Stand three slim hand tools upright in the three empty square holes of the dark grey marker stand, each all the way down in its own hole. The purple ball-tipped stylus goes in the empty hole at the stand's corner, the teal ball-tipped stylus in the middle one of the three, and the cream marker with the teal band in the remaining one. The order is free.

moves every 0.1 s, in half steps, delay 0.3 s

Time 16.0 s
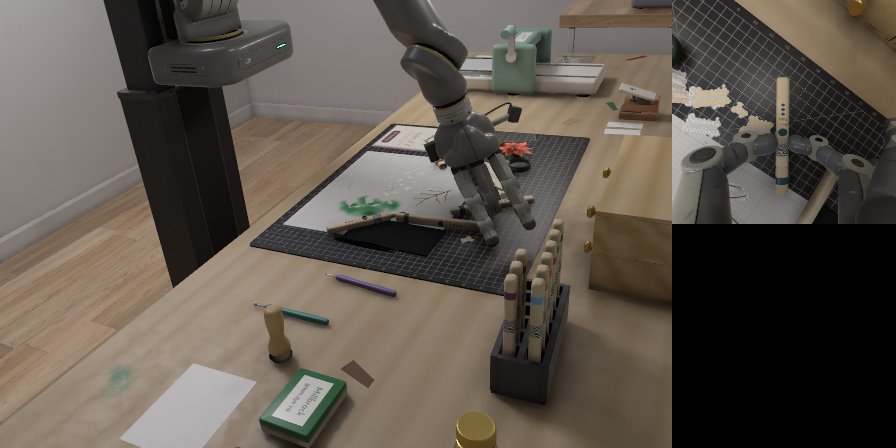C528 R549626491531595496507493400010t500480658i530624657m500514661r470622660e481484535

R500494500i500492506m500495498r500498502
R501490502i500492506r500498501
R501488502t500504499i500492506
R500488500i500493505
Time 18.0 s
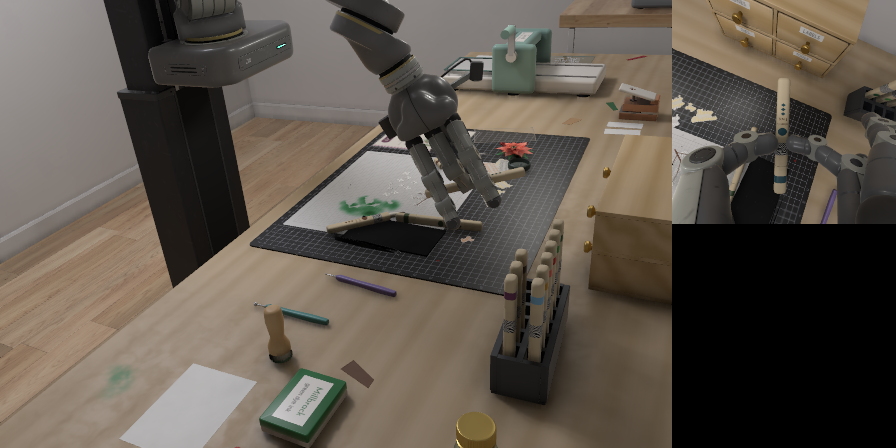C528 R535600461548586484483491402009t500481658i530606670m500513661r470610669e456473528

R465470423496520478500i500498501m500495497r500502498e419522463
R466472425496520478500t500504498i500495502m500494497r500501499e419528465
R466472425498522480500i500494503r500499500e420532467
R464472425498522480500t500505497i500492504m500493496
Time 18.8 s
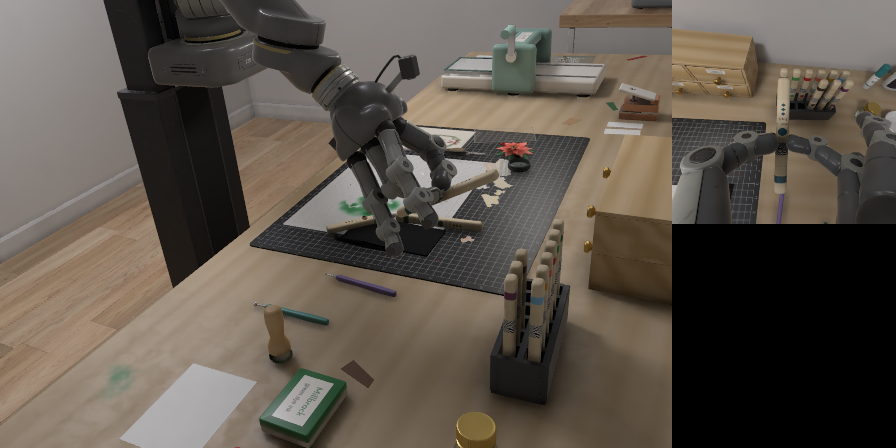C528 R519587427563569463451497413009t500481658i530601673m500513661r470605672e424481513

hold
Rt500503499i500501499m500496498r500506496
R500502500503504497500i500506497r500509494
R502500501527526480500i500508496r500511493
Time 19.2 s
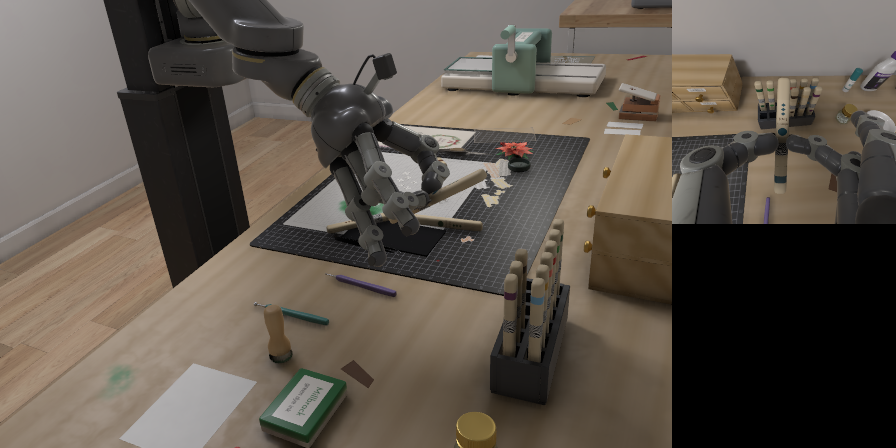C528 R515583417565562456444500417009t500481658i530596676m500513661r470603674e416486511

R502500501554550464500i500508496r500510493
R500500500565562458500t500503498m500495498
R500500500566564456500i500501500m500495497r500503498
R501498502566562456500t500504498i500497502m500494497r500501499e516490506
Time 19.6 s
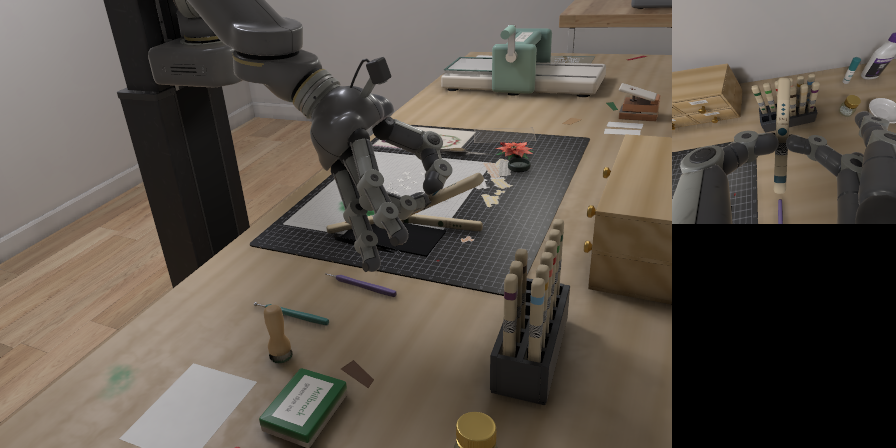C528 R515583417565561456437512423009t500481658i530600674m500513661r470606671e416486510

R498500501566562456500t500504497i500494503m500493496r500499500
R500500500566562456500t500505497i500495502m500492496r500498501
R500500500567562458500i500496502r500495503
R500498500567562458500i500496502r500493504
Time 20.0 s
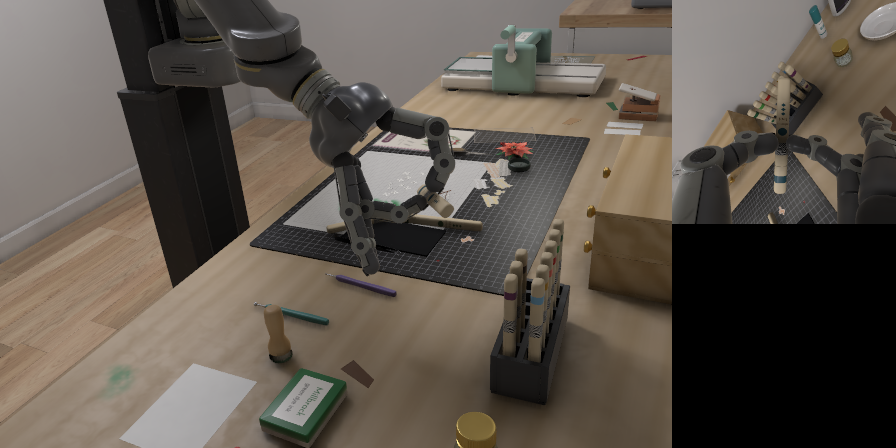C528 R515583417565562456425563477009t500481658i530604672m500513661r470611668e420484512

R502498499564562456500r500493504
R500500500564562456500
R500500500565560458500r500495502
R500500500563560459500e514496504
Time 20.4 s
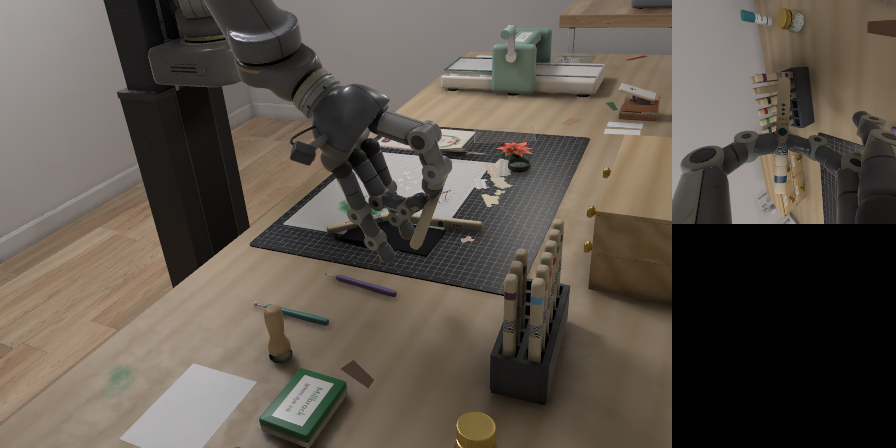C528 R515583417565562456463577552009t500481658i530597675m500513661r470605672e426481514

R500500500563560459500i500499500r500496502
R498500501565560458500r500495502
R500500500563558459500
R511504495541538463500
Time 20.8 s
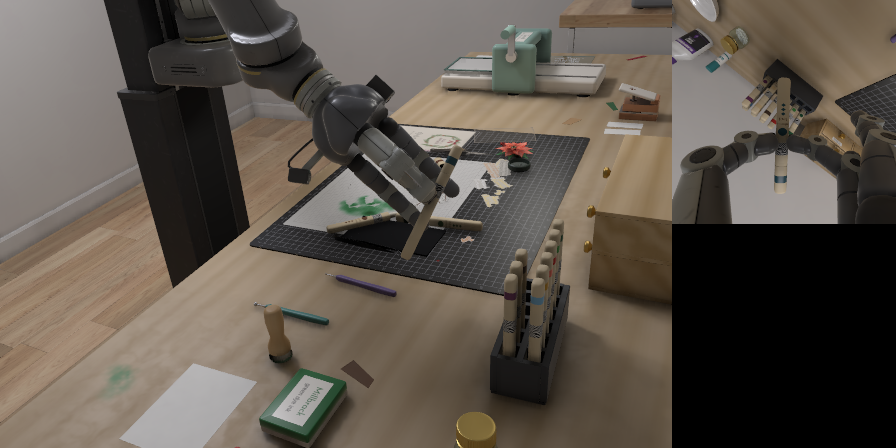C528 R515583417565561456512550586009t500481658i530596676m500513661r470599674e430480515

R521510486510510470500e450548462
R526514480490494474500e439568453
R527512478484490473500e452574458
R530510481482490472500e466578462
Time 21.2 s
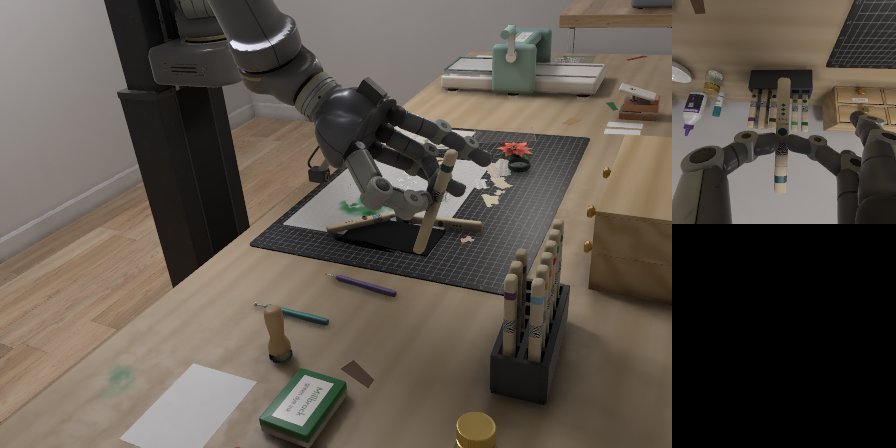C528 R517584416568558455555500584009t500481658i530595676m500513661r470594676e431481514

R529510479483492471500
R529512477484492473500
R529512479484490473500
R526516482488494481500
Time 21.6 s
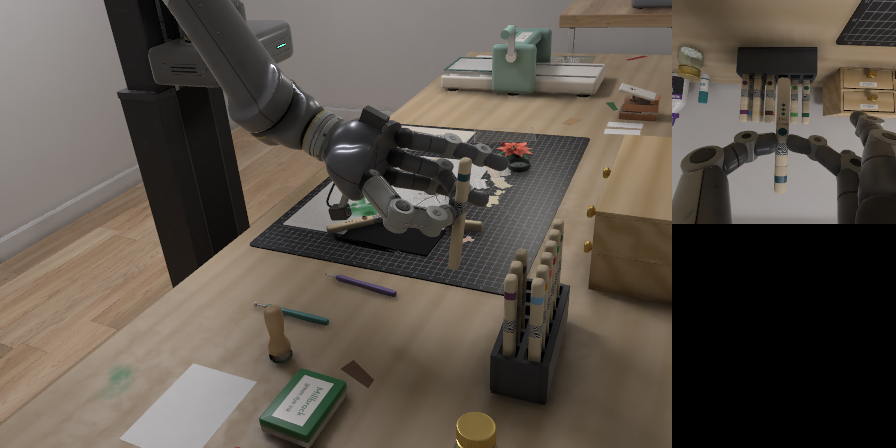C528 R523586412581539455549499587009t500481658i530595676m500513661r470594676e421496505

R521518486
R521516488t500504498m500494497
R521518488t500503498i500502499m500496498r500502499
R514514492t500502498i500506497r500507497
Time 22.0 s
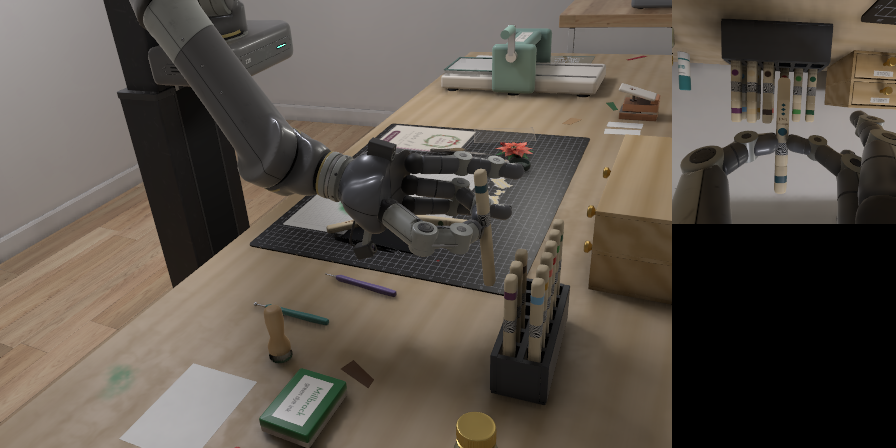C528 R529589407587522457545499589009t500481658i530595676m500513661r470594676e420513500

Ri500509496r500509496
Ri500509496r500509496
R501500502i500506497r500506497
hold
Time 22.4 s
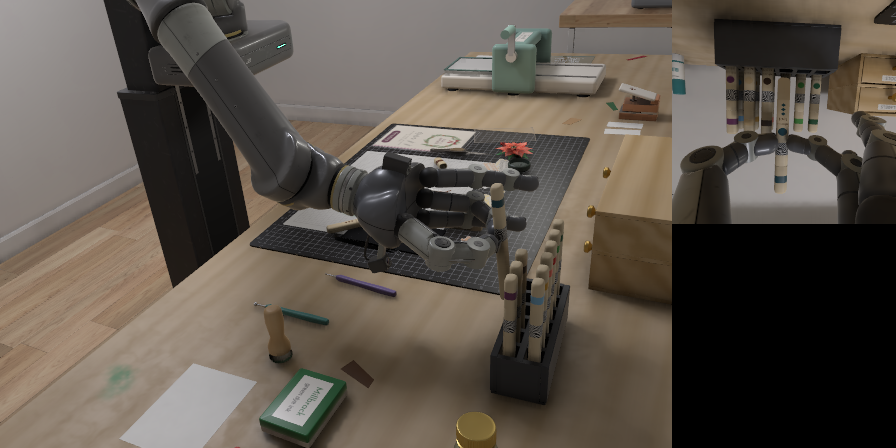C528 R533592405587521457545499590009t500481658i530596675m500513661r470596675e424518498

R506502498499500498500i500502498r500502498
R515506494501500496500
R521510492
R519510494499500498500
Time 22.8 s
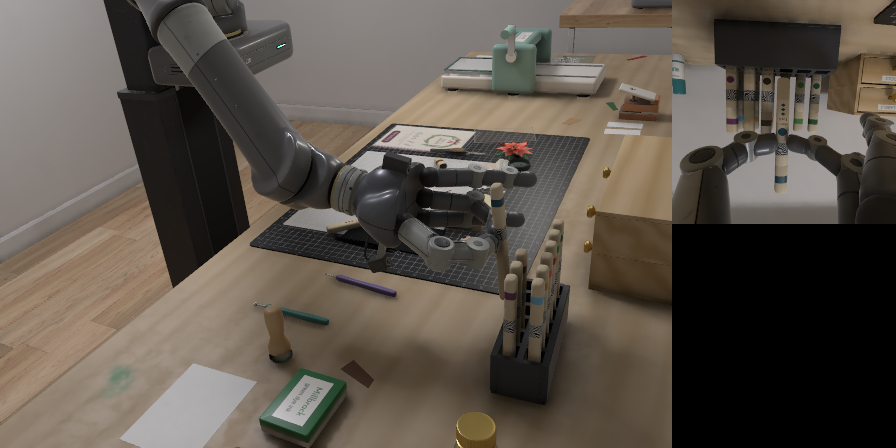C528 R533592405587521456545500589009t500480658i530605671m500513661r470605671e424518498

R512508497
R505506496
hold
hold
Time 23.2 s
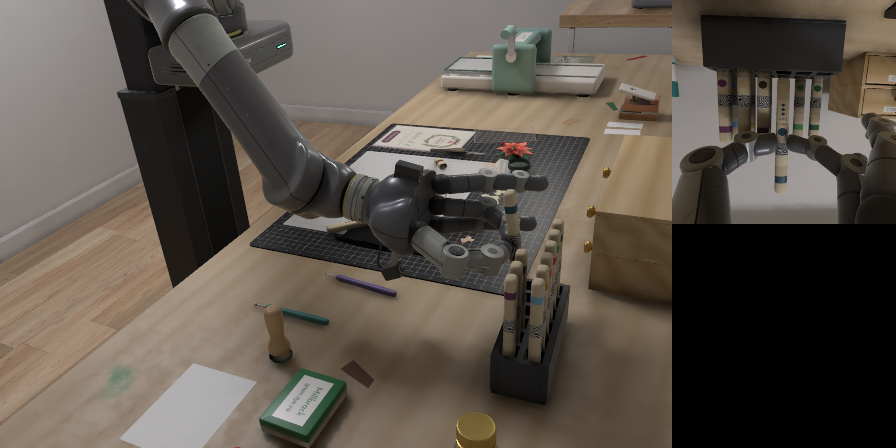C528 R537594404588519457545498590009t500480658i530606670m500513661r470606670e427523498

hold
R500506500502502499500
R501512502501504498500
R501518502501504498500
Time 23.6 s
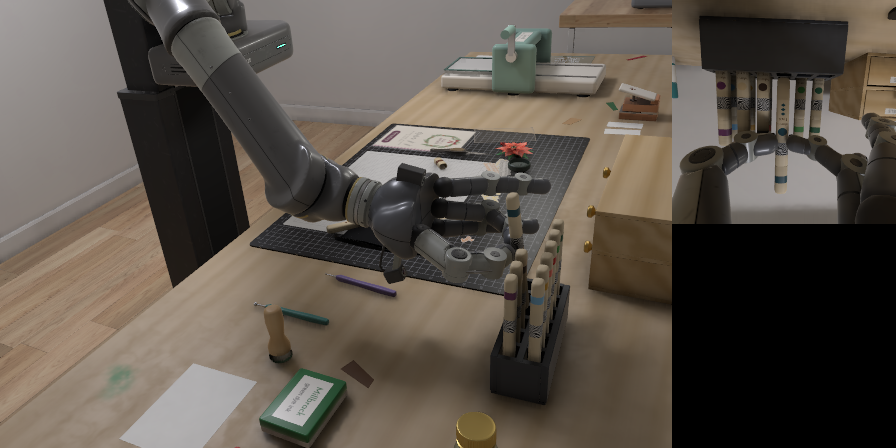C528 R537595403588519456545499589009t500480658i530606670m500513661r470606670e428524498

R500520500500504500500
R500512500
R501504502
hold
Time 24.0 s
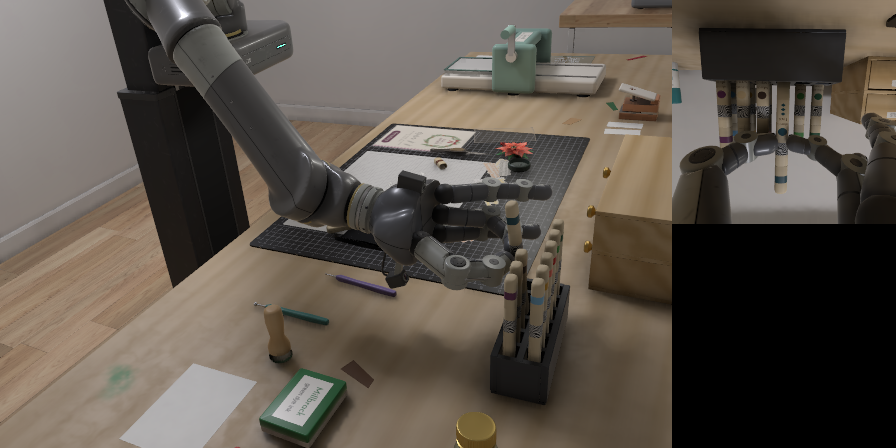C528 R537598403587519454547497588009t500480658i530606670m500513661r470606670e428526497

hold
R504514499502506501500
R506528498503512503500
R508536500504514505500i500501500r500501500
R506532498504514505500e504514499
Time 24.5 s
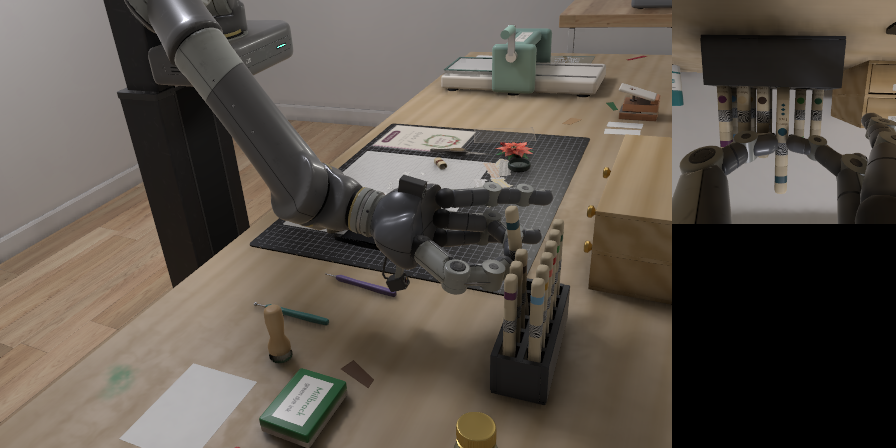C528 R537599403587519454547497588009t500480658i530606670m500513661r470606670e428527497

R504524499
R500518500
R500510500
hold
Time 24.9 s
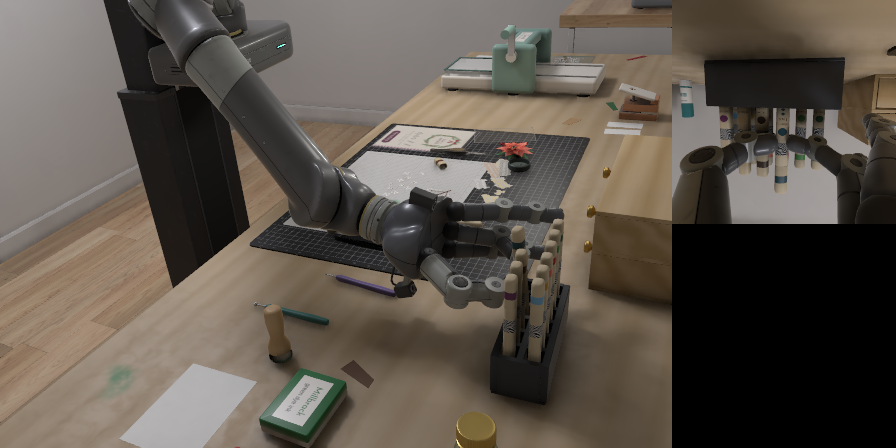C528 R539606403581523446556497583009t500480658i530607670m500513661r470607670e429529497

hold
Rt500502499m500497498
Rt500501500m500499500
Rt500499500m500501500
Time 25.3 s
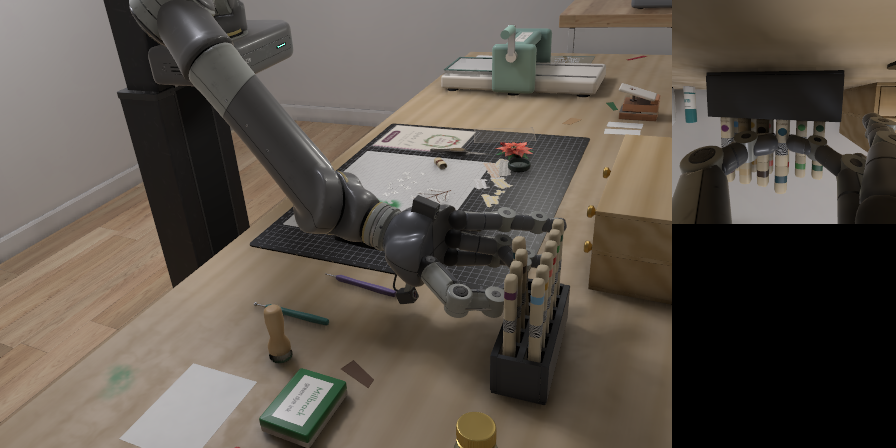C528 R539608403581523446556497583009t500480658i530607670m500513661r470607670e430531497

Rt500498500m500502500
Rt500496500m500504500
Rt500493500i500504497m500509500r500504497
Ri500510493m500510500r500510493
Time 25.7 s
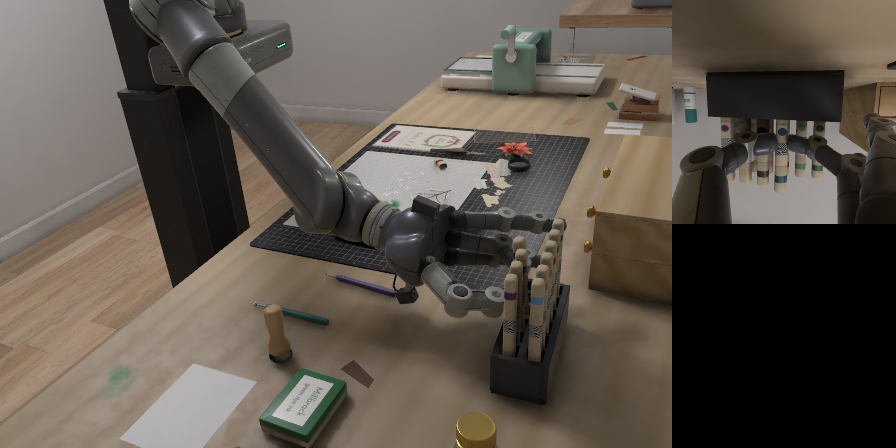C528 R539608403581523446556497583010t500480658i530607670m500513661r470607670e430531497

Rt500496500i500513491r500513491
Ri500511492r500512492
Ri500508494r500508494
Ri500505496r500504496
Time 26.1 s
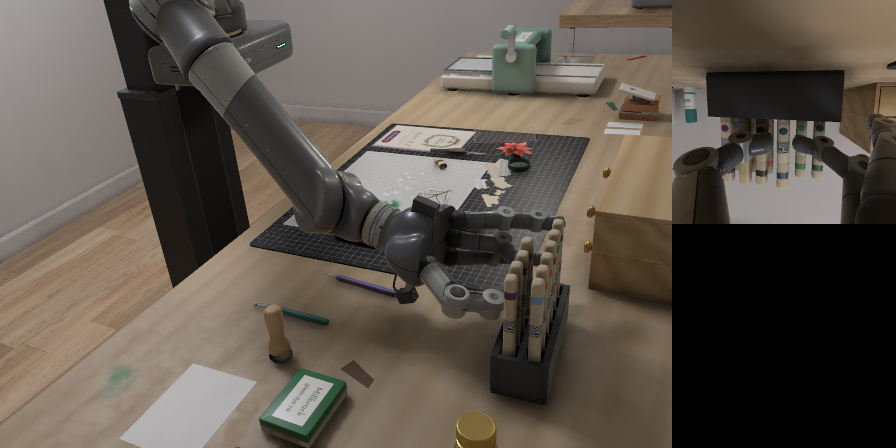C528 R539608403581523446556497583024t500474658i530613666m500522661r470613666e430531497

hold
R499498502i500501499r500502498
R488498508
R475496515
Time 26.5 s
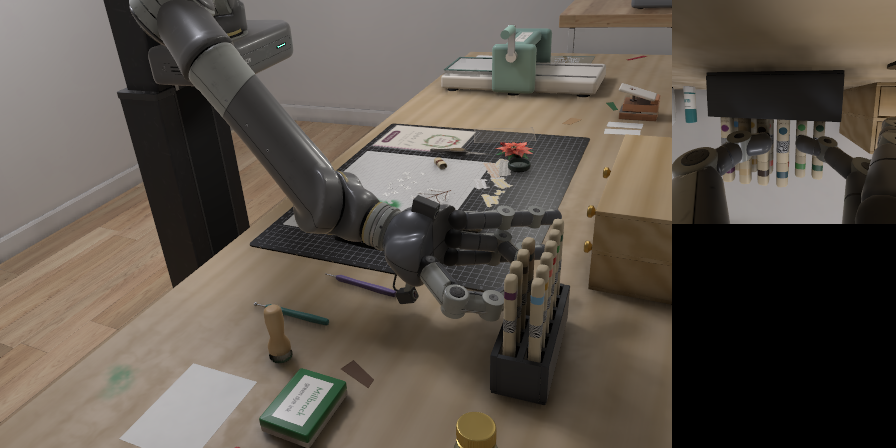C528 R539608403581523446556497583028t500473658i530624658m500524661r470623659e430531497

R470494519i500502498
R473492520501500502500
R471476521507500510500
R467458522512498521500
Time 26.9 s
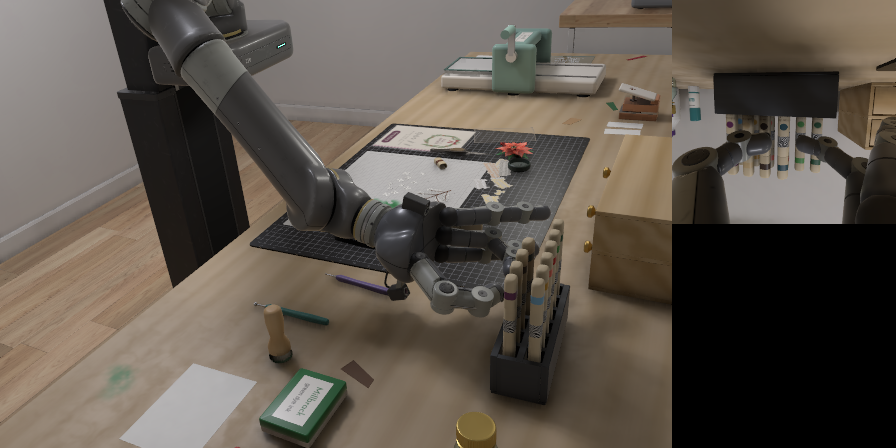C528 R535607405581523446557497582028t500473658i530623659m500524661r470625657e427529497

R463448523514498527500
R464452525516498527500e485402527
R469458521515500525500
R472462518512500521500e498430528
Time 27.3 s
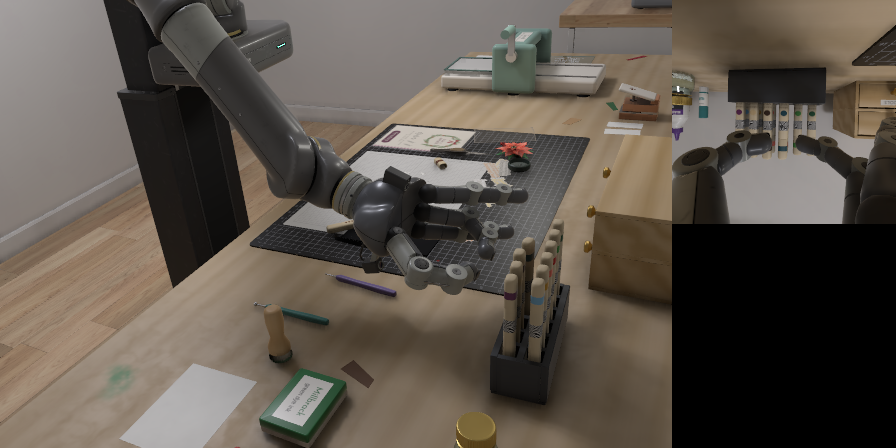C528 R528601410578534448557498582028t500473658i530623659m500524661r470625657e422516499

R476464517512498519500e515430531
R478468517512498519500e537428535
R479470514511500518500e558428542
R482472516509500516500e569434545
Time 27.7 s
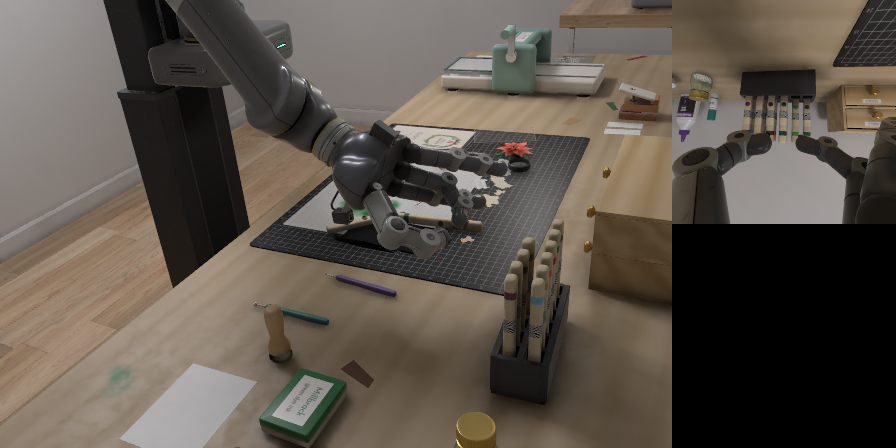C528 R521593415571552452556499583028t500473658i530623659m500524661r470625657e420497505

R488480510505500511500
hold
R498500499
hold
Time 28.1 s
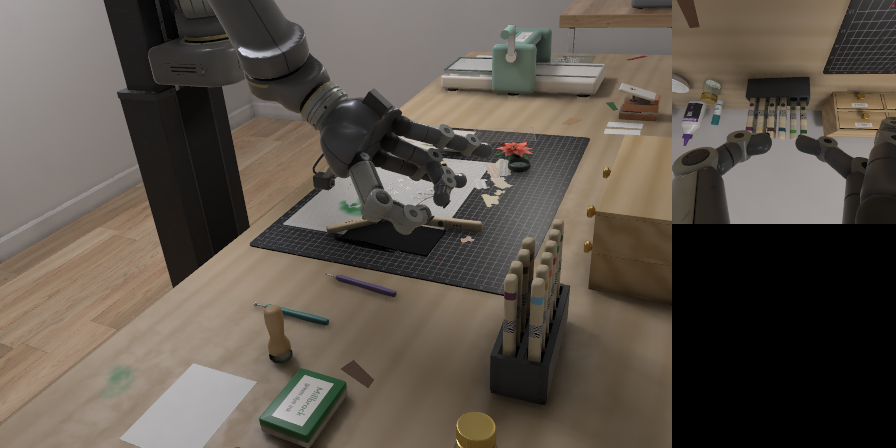C528 R517587418565562456556500583028t500473658i530623659m500524661r470625657e430483513

hold
R500500500
R499500498488488510500
R500500500462462526500
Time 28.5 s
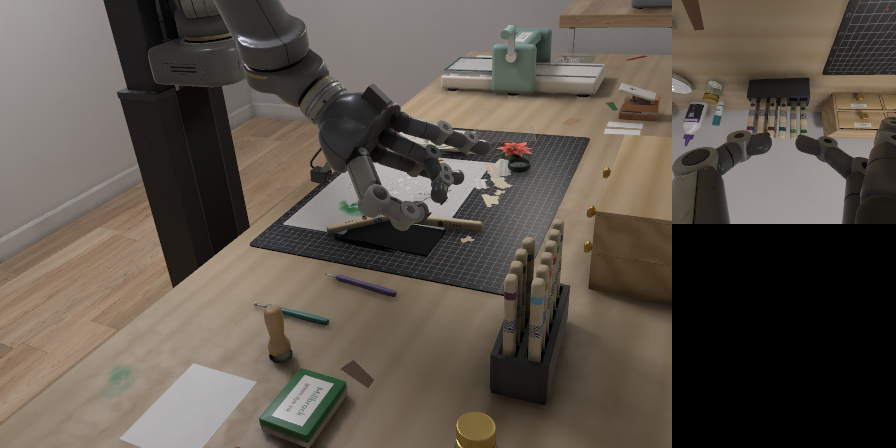C528 R516586418564564457556500583028t500473658i530623659m500524661r470625657e433481514

R501500502442442537500
R498502501436434544500e481508493
R499498498434434544500
R502498499435434542500
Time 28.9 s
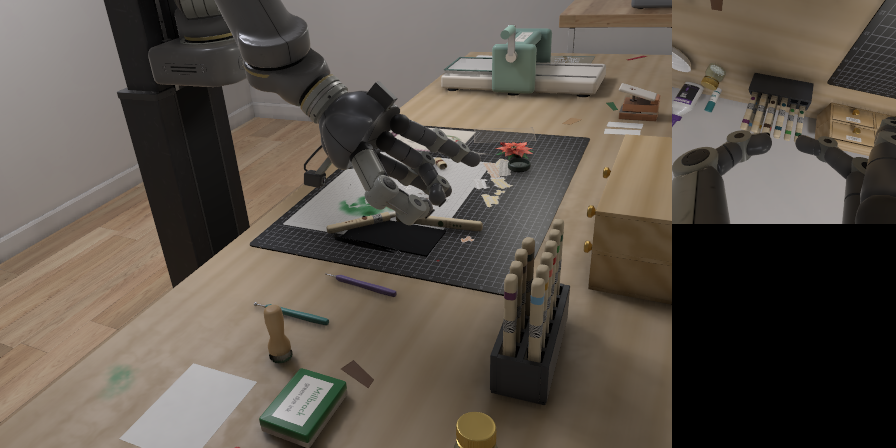C528 R516586418564564457538523590028t500473658i530623659m500524661r470625657e432481514

R501500502435434542500
R501500502436434544500
R498500501436436544500
R500500500435434542500
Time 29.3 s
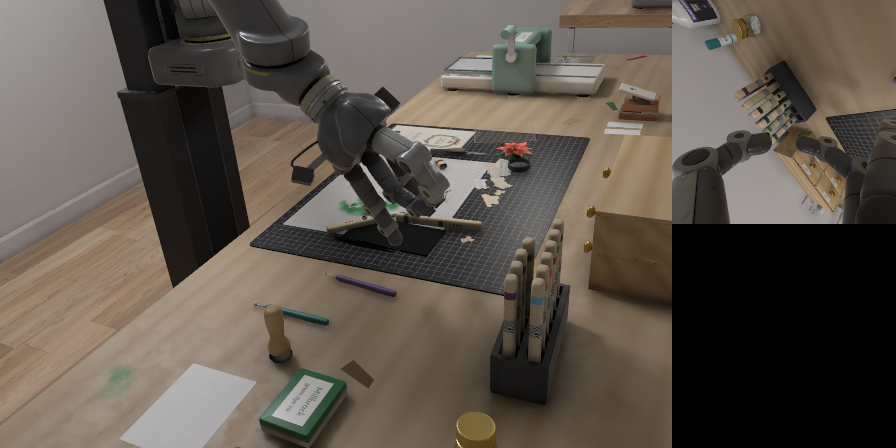C528 R516586418564564457478568570028t500473658i530623659m500524661r470625657e428482513

R500500500435434542500
R500500500435434542500
R501500502435434542500
R500500500435436542500
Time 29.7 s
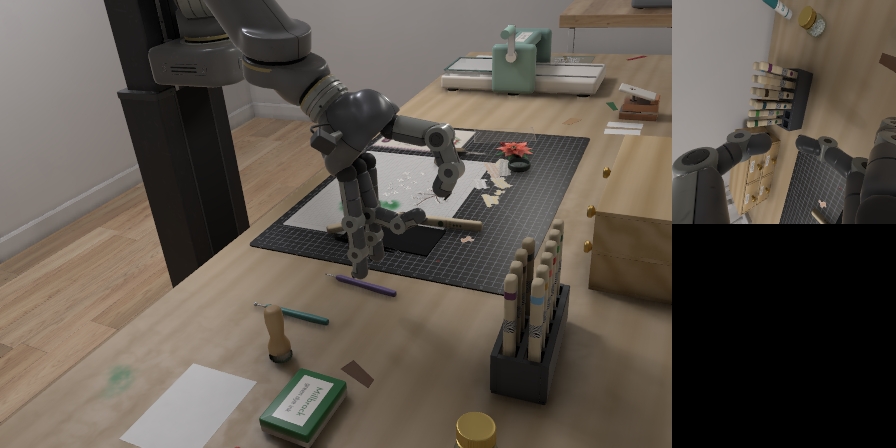C528 R516586418563565457432573509028t500473658i530623659m500524661r470625657e424484512

R500500500435436542500
R501500502435434542500
R484506503451446539500
R451520510482472530500
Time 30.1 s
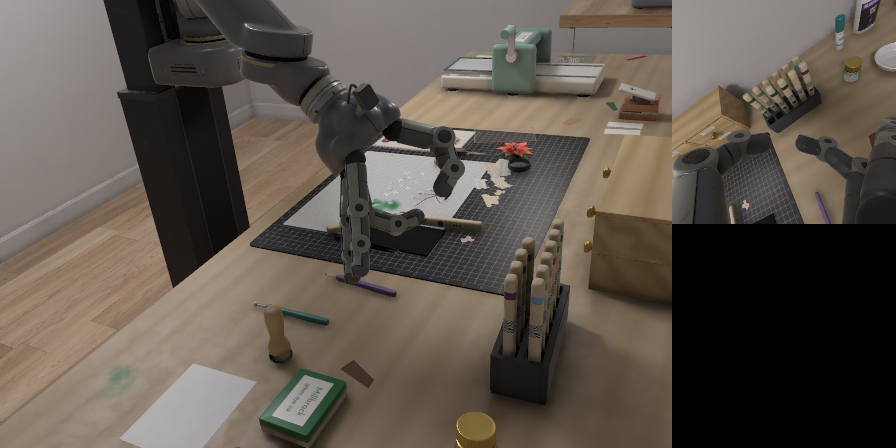C528 R516586418563564457426535443028t500473658i530623659m500524661r470625657e419487510

R426530517503492524500
R416534518510500522500
R418536517512500521500e524470520
R420536517512500521500e532474518
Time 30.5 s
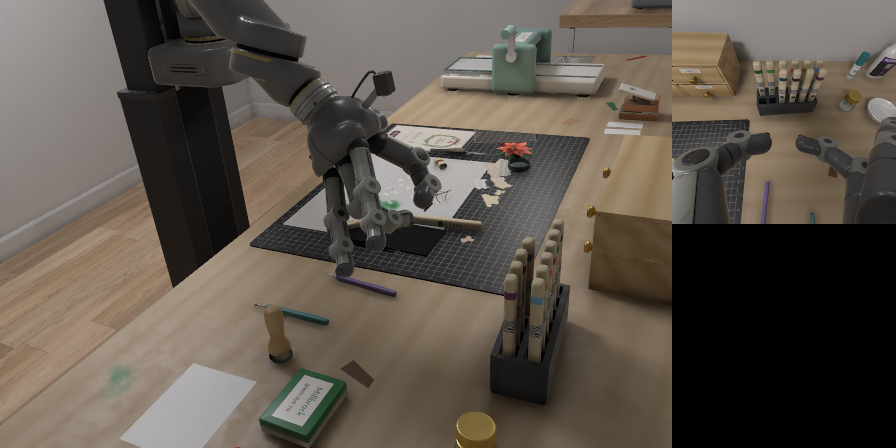C528 R509590419559570459445498417028t500473658i530623659m500524661r470625657e418486511

R420536517512500521500e536478517
R418534517511500524500e533482513
R418536517511500524500e534488509
R420536517511500524500e540494507
